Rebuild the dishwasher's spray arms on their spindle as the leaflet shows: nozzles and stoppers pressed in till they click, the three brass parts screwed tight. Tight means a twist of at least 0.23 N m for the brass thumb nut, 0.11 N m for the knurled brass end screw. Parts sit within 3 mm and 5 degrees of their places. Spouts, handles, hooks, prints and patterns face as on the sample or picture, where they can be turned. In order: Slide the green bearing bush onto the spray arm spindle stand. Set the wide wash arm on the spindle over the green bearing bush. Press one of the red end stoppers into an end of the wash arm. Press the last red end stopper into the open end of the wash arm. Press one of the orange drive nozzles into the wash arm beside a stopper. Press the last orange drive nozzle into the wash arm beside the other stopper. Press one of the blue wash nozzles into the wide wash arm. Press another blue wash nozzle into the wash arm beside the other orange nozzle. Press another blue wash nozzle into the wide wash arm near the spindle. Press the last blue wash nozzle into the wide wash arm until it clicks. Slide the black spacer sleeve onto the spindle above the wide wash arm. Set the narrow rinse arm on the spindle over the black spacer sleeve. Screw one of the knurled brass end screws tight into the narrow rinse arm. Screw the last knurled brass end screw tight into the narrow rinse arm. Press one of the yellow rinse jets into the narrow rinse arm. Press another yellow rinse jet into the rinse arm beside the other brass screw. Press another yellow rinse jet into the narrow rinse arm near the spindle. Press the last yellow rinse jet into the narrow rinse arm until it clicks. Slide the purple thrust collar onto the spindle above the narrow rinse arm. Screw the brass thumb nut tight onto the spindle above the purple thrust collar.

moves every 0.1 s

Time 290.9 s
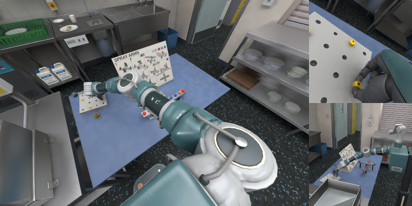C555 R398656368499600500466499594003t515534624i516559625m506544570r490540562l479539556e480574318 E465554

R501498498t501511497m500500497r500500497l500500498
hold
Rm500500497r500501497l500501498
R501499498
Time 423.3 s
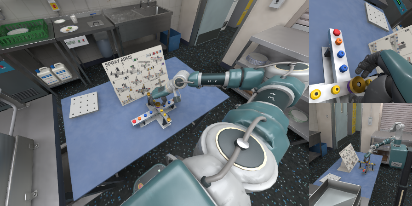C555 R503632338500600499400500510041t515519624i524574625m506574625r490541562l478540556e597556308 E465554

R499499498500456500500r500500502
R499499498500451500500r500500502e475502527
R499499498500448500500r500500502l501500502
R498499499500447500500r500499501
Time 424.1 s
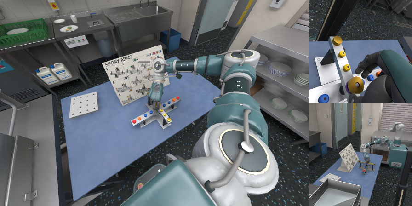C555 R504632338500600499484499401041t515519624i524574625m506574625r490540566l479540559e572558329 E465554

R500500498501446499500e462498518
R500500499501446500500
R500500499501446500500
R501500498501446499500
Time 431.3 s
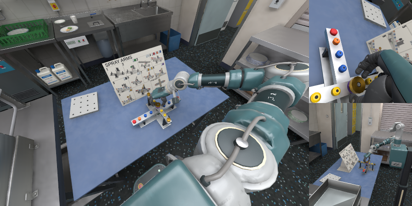C555 R503633338500600499401500516040t514519624i524574625m506574625r490541562l478540556e598556307 E465554

R500500499501466500500l501499503
R499499499500457500500m500501500r500500502
R499499498500452500500r500500502
R498499498500449500500l500500501e471503530
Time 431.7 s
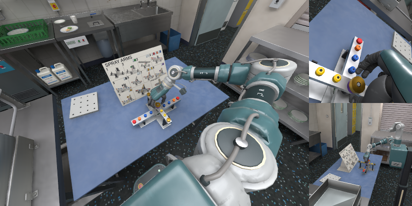C555 R504633338501600499412500452040t515519624i524574625m506575625r490541565l479539559e591558314 E465554

R499499498500447500500r500499501
R499498499500446500500
R500499498500446500500
R500500498500446500500
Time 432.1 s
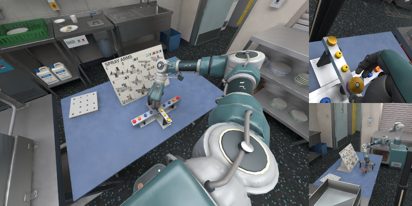C555 R504632338500600499461499408041t515519624i524574625m506575625r490540566l479539559e577558326 E465554

R500500499501446500500e462499521
R500500499501446499500
R500500499501446499500
R500500498501446499500
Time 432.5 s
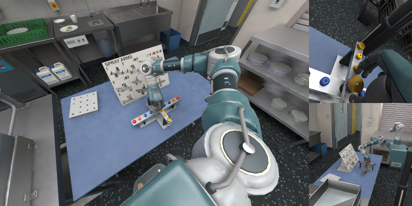C555 R504632338500600500546500411041t515519624i524574625m506575625r490540566l479539559e562558333 E465554

R500500499501446499500
R501500499501447499500e481496506
R500500499500447500500e483485506
R500500499500446500500
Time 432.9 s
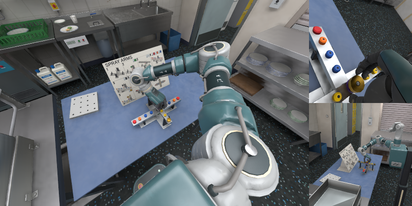C555 R504633338500600500591500459041t515519624i524574625m506575625r490540566l479539559e554556336 E465554

R500500499500446500500e496488501
R501499499500447500500
R500499499501447500500
R500499498501447500500
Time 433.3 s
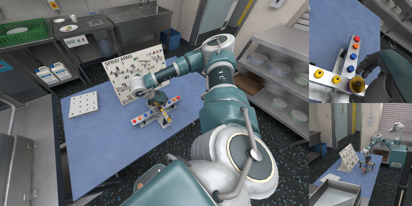C555 R504631339499600501590500544041t515519624i524574625m506575625r490540566l479539559e554550336 E465554

R500500498500447500500
R500500499500447500500
R499500499500446500500
R499500498500446500500e555511473
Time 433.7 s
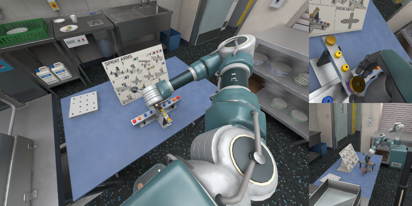C555 R504631338499600499534501594041t515519624i524574625m506575625r490540566l479539559e567549331 E465554

R500500498501447500500
R501500499501447501500
R500499500501447501500
R500499500501451501500
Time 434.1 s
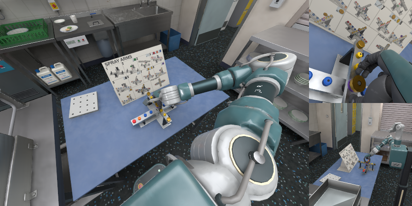C555 R503632338500600499468501595041t515519624i524574625m506575625r490540566l479539559e590554316 E465554

R500499500500454501500
R499499500500461501500
R499498501500469501500t500501500m500499500
R499499500500483501500t500507500i500494500m500493500
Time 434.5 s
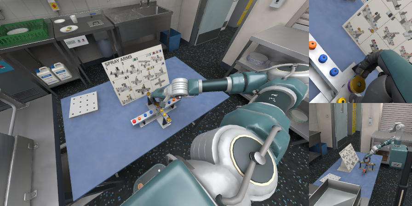C555 R503631338500600500420500560040t515520624i524574625m506574625r490540566l479539559e599556306 E465554

R500499500t501505500i500495500m500495500
R500499499500501500500t501509499i499496500m500496499r500500499l500501499
Rt502519495i499493498m500493497r500500497l501501498
Rt503529490i498488496m500488495l501501497
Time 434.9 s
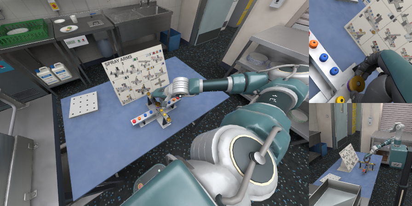C555 R504631338500600499420500560027t515526624i523568624m506568624r490540564l479539558e599557305 E465554

Ri499489497r500500497
R498499499500501500500t503528490i499487497m500489496r500500497l500500498
R498500498500512500500l500500498
R498500498500526500500i498487497m499489497r500500497l500500498
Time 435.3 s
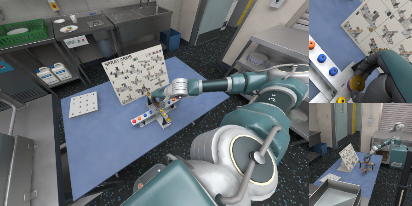C555 R503631338500600499427500568025t514527623i524567625m506567624r490540561l479540555e599556305 E465554

R498500499500539500500l500501498
R498500499500546500500t505527490r500501497l500501498
R498500499501550500500
R498500500501552500500r500501498l500501498
